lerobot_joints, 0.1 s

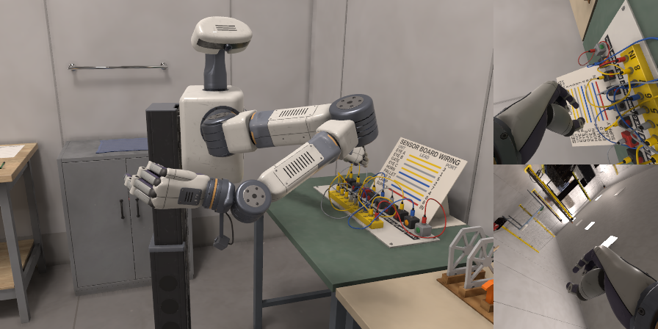R joints 104 26 103 125 -48 47 -135, -99 -525 453, -76 60 25, -60 -79 8, 12, tips 15 28 125, 15 66 125, 6 44 74, -10 40 66, -22 39 59. L joints 47 51 -58 117 7 -68 1, 614 263 230, 57 61 -56, -73 68 0, 11, tips 15 -29 124, 15 -66 125, 7 -44 74, -10 -40 66, -22 -39 59. Torso joints 816. Base. Camera 58 -1311 710, 6 96 -29, 100 -7 0
{"right_j1.pos": 103.7, "right_j2.pos": 26.0, "right_j3.pos": 102.8, "right_j4.pos": 124.7, "right_j5.pos": -47.6, "right_j6.pos": 47.5, "right_j7.pos": -135.1, "right_grip.pos": 13, "right_thumb_x.pos": 15.1, "right_thumb_y.pos": 27.7, "right_thumb_z.pos": 124.6, "right_index_x.pos": 15.2, "right_index_y.pos": 65.9, "right_index_z.pos": 125.3, "right_middle_x.pos": 6.5, "right_middle_y.pos": 43.8, "right_middle_z.pos": 73.8, "right_ring_x.pos": -10.0, "right_ring_y.pos": 40.5, "right_ring_z.pos": 66.2, "right_little_x.pos": -21.6, "right_little_y.pos": 38.8, "right_little_z.pos": 59.1, "left_j1.pos": 46.7, "left_j2.pos": 51.2, "left_j3.pos": -58.5, "left_j4.pos": 116.7, "left_j5.pos": 7.4, "left_j6.pos": -68.1, "left_j7.pos": 1.5, "left_grip.pos": 12, "left_thumb_x.pos": 15.1, "left_thumb_y.pos": -28.5, "left_thumb_z.pos": 124.1, "left_index_x.pos": 15.2, "left_index_y.pos": -65.7, "left_index_z.pos": 125.2, "left_middle_x.pos": 6.5, "left_middle_y.pos": -43.8, "left_middle_z.pos": 73.9, "left_ring_x.pos": -9.6, "left_ring_y.pos": -39.8, "left_ring_z.pos": 65.7, "left_little_x.pos": -21.5, "left_little_y.pos": -38.6, "left_little_z.pos": 59.1, "t1.pos": 816.1, "forward.pos": 0.0, "left.pos": 0.0, "turn_left.pos": 0.0}

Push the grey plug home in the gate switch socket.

{"right_j1.pos": 103.7, "right_j2.pos": 25.9, "right_j3.pos": 102.7, "right_j4.pos": 124.8, "right_j5.pos": -47.6, "right_j6.pos": 47.4, "right_j7.pos": -135.1, "right_grip.pos": 13, "right_thumb_x.pos": 15.0, "right_thumb_y.pos": 28.1, "right_thumb_z.pos": 124.7, "right_index_x.pos": 15.2, "right_index_y.pos": 65.8, "right_index_z.pos": 125.3, "right_middle_x.pos": 6.4, "right_middle_y.pos": 43.9, "right_middle_z.pos": 74.0, "right_ring_x.pos": -10.0, "right_ring_y.pos": 40.5, "right_ring_z.pos": 65.8, "right_little_x.pos": -21.3, "right_little_y.pos": 39.0, "right_little_z.pos": 59.2, "left_j1.pos": 46.8, "left_j2.pos": 49.7, "left_j3.pos": -58.7, "left_j4.pos": 117.8, "left_j5.pos": 6.7, "left_j6.pos": -70.6, "left_j7.pos": 1.6, "left_grip.pos": 12, "left_thumb_x.pos": 15.0, "left_thumb_y.pos": -28.1, "left_thumb_z.pos": 124.2, "left_index_x.pos": 15.1, "left_index_y.pos": -65.7, "left_index_z.pos": 125.2, "left_middle_x.pos": 6.4, "left_middle_y.pos": -43.8, "left_middle_z.pos": 73.7, "left_ring_x.pos": -9.6, "left_ring_y.pos": -39.8, "left_ring_z.pos": 65.5, "left_little_x.pos": -21.4, "left_little_y.pos": -38.6, "left_little_z.pos": 59.1, "t1.pos": 816.2, "forward.pos": -0.1, "left.pos": 0.1, "turn_left.pos": 0.0}
